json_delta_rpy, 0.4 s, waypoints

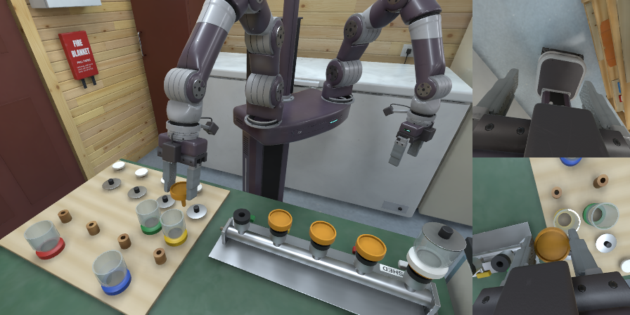R 260 -563 176, 14 -24 -96, -84 -54 1, 50. L 392 133 95, 0 0 -100, 0 -100 0, 94. Base. Camera 695 -672 537, -72 42 -54, 51 86 -2

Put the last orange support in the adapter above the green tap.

{"right": {"position": {"x": 72.0, "y": 94.5, "z": 2.3}, "rotation": {"roll": 0.3, "pitch": -0.1, "yaw": 12.6}, "grip": 0.43}, "left": {"position": {"x": 0.1, "y": 0.1, "z": -0.1}, "rotation": {"roll": -0.1, "pitch": 0.0, "yaw": 0.0}}, "base": {"forward": 0.1, "left": 0.1, "turn_left": 0.0}}
